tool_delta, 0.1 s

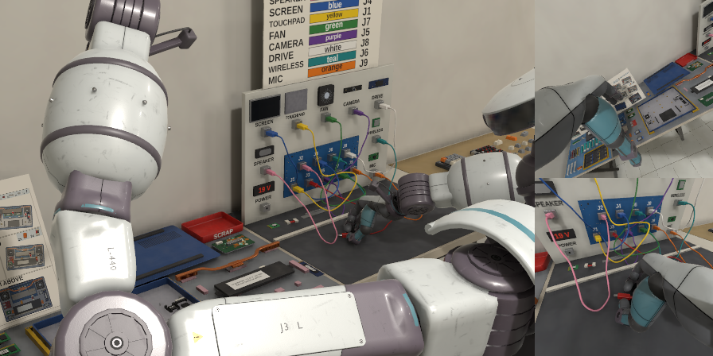R 222 887 1784, -55 84 0, -3 -1 100, 9, tips 24 37 133, 26 79 136, 9 54 93. L -241 404 1096, 0 100 0, 63 0 -78, 119, tips 21 14 152, 30 -130 154, 6 -130 154. Base. Camera 887, 1 38 93, 100 -1 0

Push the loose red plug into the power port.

R499500502500500500499t499501501i500499500m500500500 L500499500 B500500500
